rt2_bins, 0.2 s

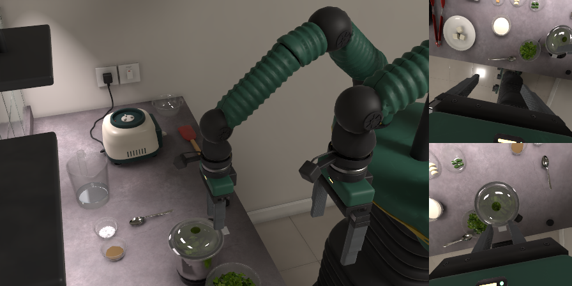R 538 -37 1086, 0 0 -100, 5 -100 0, 40. L 386 217 1248, 0 0 -100, 0 -100 0, 110. Camera 746 717 1846, -21 -79 -57, -97 26 0

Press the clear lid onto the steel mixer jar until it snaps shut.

0 153 129 126 128 128 128 162 128 128 128 128 128 128 0
